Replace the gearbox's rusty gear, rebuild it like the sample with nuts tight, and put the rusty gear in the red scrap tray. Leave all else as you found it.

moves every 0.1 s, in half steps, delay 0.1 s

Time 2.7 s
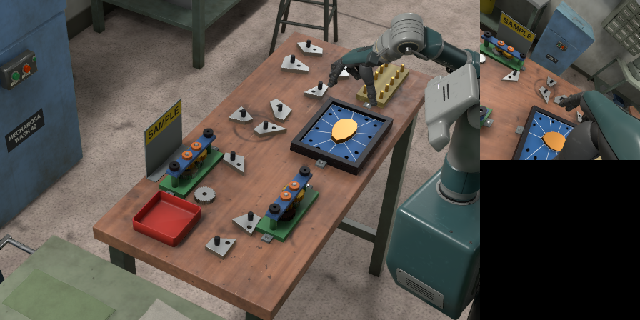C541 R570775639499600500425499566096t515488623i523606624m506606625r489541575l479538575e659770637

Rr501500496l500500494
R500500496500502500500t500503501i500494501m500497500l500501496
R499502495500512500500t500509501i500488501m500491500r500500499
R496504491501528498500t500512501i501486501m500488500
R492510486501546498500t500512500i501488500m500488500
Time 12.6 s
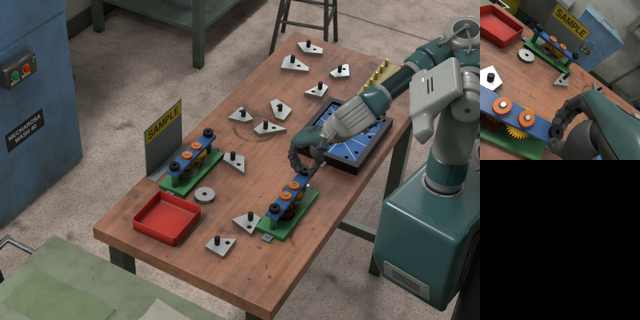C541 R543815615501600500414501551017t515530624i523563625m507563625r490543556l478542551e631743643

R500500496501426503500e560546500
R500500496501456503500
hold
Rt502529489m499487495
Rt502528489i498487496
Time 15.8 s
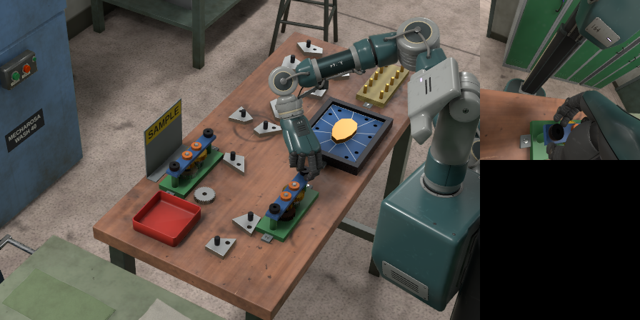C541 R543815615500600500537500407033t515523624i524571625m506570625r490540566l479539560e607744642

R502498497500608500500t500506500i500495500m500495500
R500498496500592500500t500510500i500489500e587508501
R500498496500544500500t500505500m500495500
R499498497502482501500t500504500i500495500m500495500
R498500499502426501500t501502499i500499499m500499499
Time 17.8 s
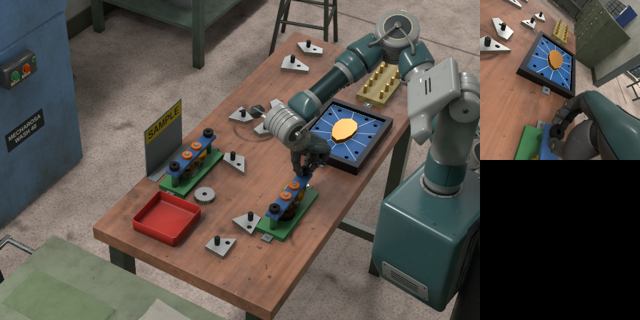C541 R543815614500600499562501578018t515531624i524563625m506564624r490542556l478541552e591734633

R502498497501380503500
R502498497501378503500
R502498497498378503500
R502498497498380503500e637528526
R502498497500384504500
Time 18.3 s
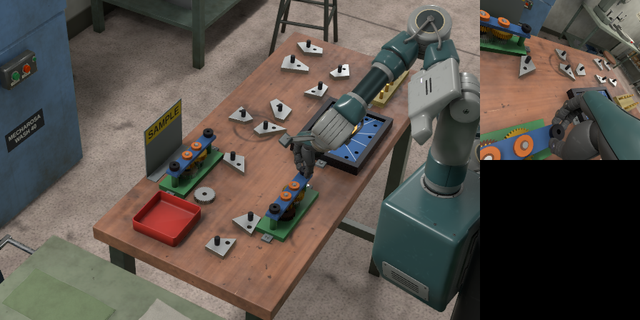C541 R543815614501600499455501589018t515531624i524563625m506564624r490543556l478542551e618736641

R502498497501388503500
R501498498500396504500
R501498498498408503500e585554500
R501498498500428504500e564552502
R498498499501460503500
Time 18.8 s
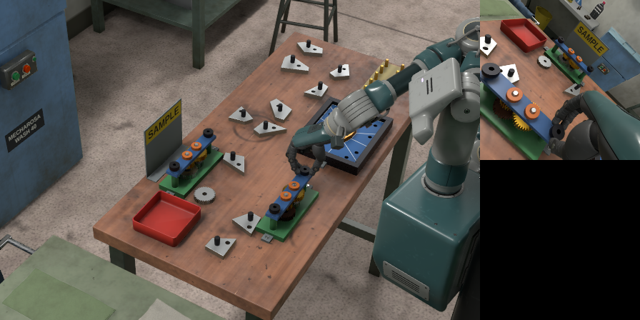C541 R543815615501600500404501528018t515531624i524563625m506564625r490543556l478542551e639745642

R499498497
R499498497500498500500
hold
hold
Rt501517495i499491497m500494498
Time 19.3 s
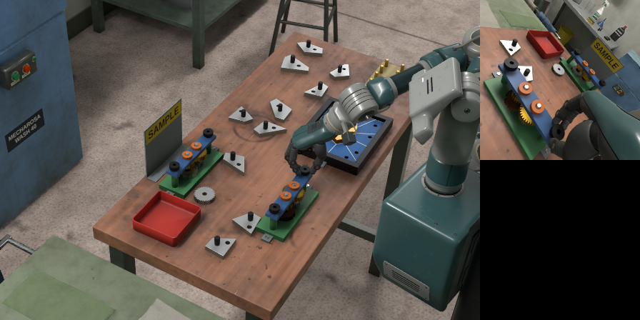C541 R544815615500600500401500510018t515531624i524563625m506564625r490543556l478542551e643748642

R499498497500506500500t500507498i499496499m500497499
R499500497500530500500t500499500i500501500m500501500
R501500498501560498500t500499500m500501500
R501498498501588498500t500499500i500502500m500502500e438504511
R499500497502604497500t500498500i500502500m500502500
R498500496501614498500t500496500i500505500m500504500
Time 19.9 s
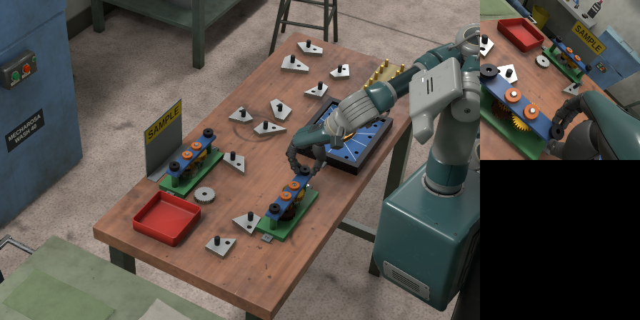C541 R544815615501600500411501545022t515528624i524565626m506566625r490543556l478542551e637748644

R498498496501618498500t500495500i499506500r500499502l500499501e364468492
R499498497502620497500i500504500r500498506l501498505e366466481
R499498497502622497500i500501500m500501500r500498504l500498504e375472473
R500500496500622496500t501499500r500498506l501499506e392464464
R502500497500620496500r500499505e411458458
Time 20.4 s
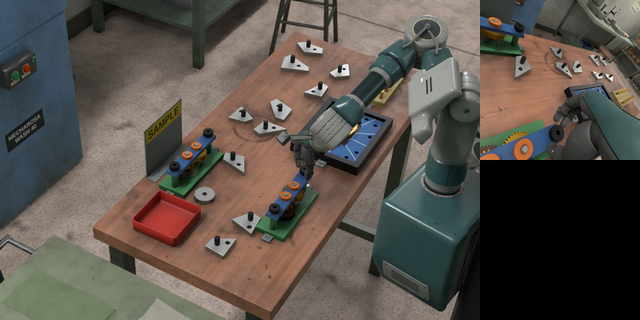C541 R543814615499600499491500600032t514523624i524571625m506570625r490541560l478540555e605742641

R501498498502620497500l501499504e427458458
R501498498502622497500r500500502l500500502e447480472
R501500498501622498500r500500501l500500501
R501500498499620497500r500500501
R500500500499618497500e499518506
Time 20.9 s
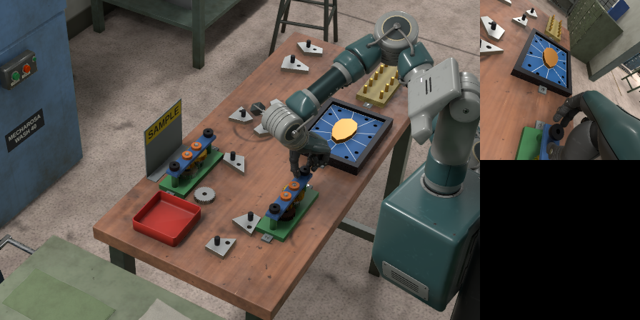C541 R543814614500600500582500558032t515523624i524571625m506570625r490540565l479539560e589736633

R501498498501618498500
R501498498503618499500
R502500497501620498500
R501500498500620500500
R501500498500618500500
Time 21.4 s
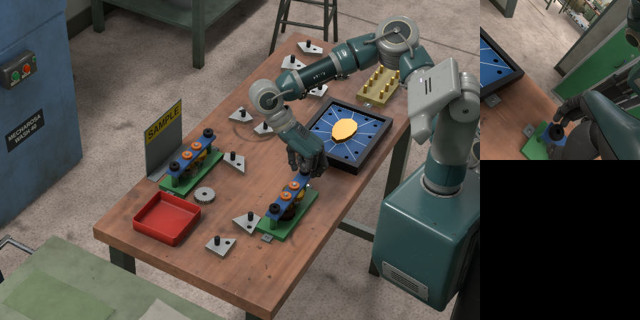C541 R543815615500600500591500459032t515523624i524571625m506570625r490540566l479539560e593741637

R501498498501618498500
R502498497501618498500
R502498497501618498500
R502500497500618500500t500502500i500497500m500498500e611518515
R502500497500604500500t500508500i500495500m500493500
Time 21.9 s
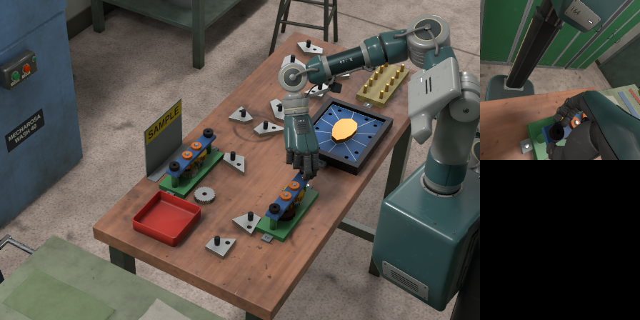C541 R543815615501600500511500401032t515523624i524571625m506570625r490540566l479539560e613743643

R502498497500582500500t500510500i500495500m500496500e583520504
R500498496502524501500t500504500i500494500m500496500
R499500497501464503500t500499500i500494500m500501500
R497500498501416503500t501506498i499497499m500496499r500500499l500500499
R499500497499392502500t501515496i499495498m500493498r500500497l500500497
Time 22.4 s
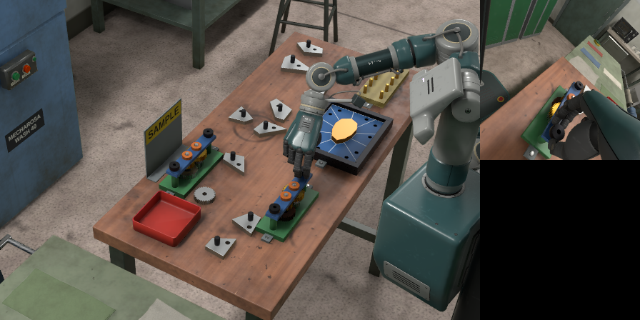C541 R544815615500600500469500405022t515529625i524564626m506566626r490540566l479539560e626746644

R499500497500382500500t501521493i498492496m500490496l501500497
R499500497502378501500i499490497r500500497
R500498496501378503500t501520493i499489497m500490496r500500497l501501498e404488478
R500498496499378502500l501501498
R500498496500380500500i498490497r500500497l500500498e428480473
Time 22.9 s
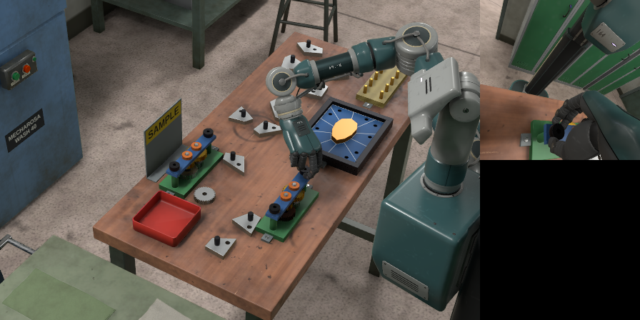C541 R543815615499600500561501421018t516531624i524564625m506564625r490540562l479540556e602747642

R500498496502380501500l500500498
R500498496502378501500r500501497l500500498e455474474
R500498496502378501500e465452469
R502498497502378501500r500501498l500501498e479448472
R502498497500380500500
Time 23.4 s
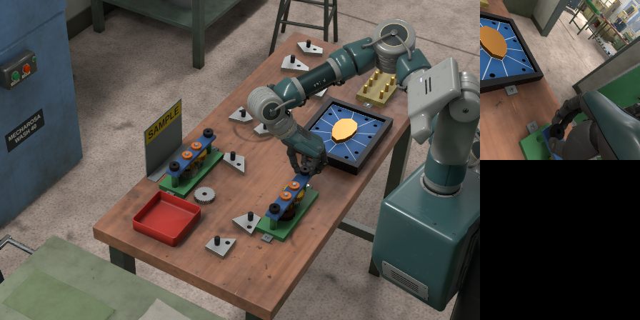C541 R543815615499600500599501513018t515531624i524563625m506564625r490541558l479540553e589741635

R502498497500380500500e517478498
R501498498499380502500r499501499l500501499
R502498497499380502500e550482513
R502498497499382502500
R501498498501382503500r500501499
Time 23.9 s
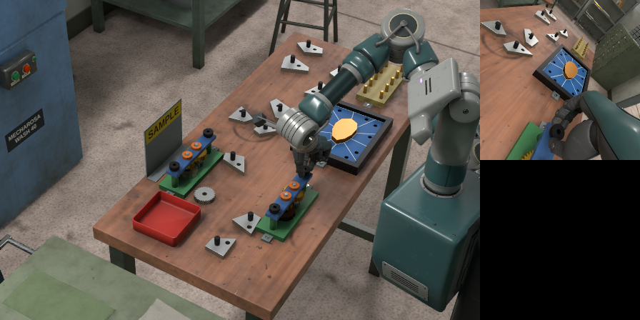C541 R543814614500600499538501592018t515531624i524563625m506564625r490542556l478542551e594734635

R501498498498380503500
R501498498498380503500
R501498498498382503500
R501498498500386504500
R501498498500392504500e624540504
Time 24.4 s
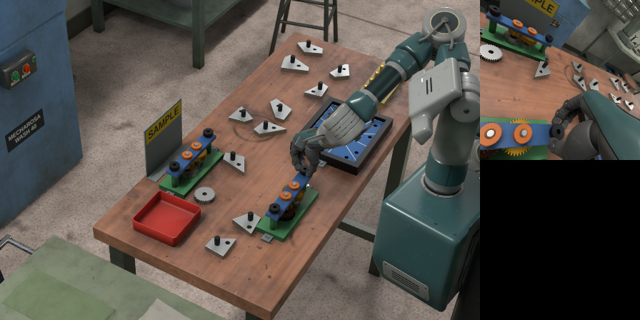C541 R543814615501600499440501580018t515531624i524563625m506564625r490543556l478542551e621738642

R501498498500402504500e602544498
R501498498498412503500e577554498
R500498500498438503500
R498498499499470502500
hold
